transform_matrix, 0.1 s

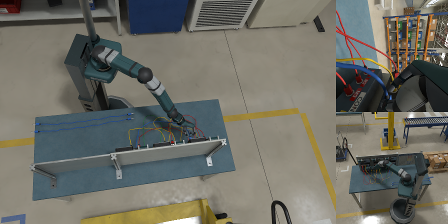R 759 -290 1080, 31 -65 -69, 93 34 10, 10, tips 15 29 124, 15 64 126, 7 44 74. Base. Camera 510 -863 2802, 3 38 -92, 97 19 11
matrix: -0.170 0.935 0.313 0.759 0.680 0.341 -0.649 -0.290 -0.713 0.102 -0.694 1.080; gripper: 0.010; thumb: 0.015 0.029 0.124; index: 0.015 0.064 0.126; middle: 0.007 0.044 0.074
base: 0.000 0.000 0.000

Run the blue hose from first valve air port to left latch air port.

matrix: -0.171 0.935 0.312 0.759 0.680 0.341 -0.650 -0.290 -0.713 0.101 -0.693 1.081; gripper: 0.004; thumb: 0.015 0.033 0.124; index: 0.016 0.059 0.126; middle: 0.006 0.043 0.073
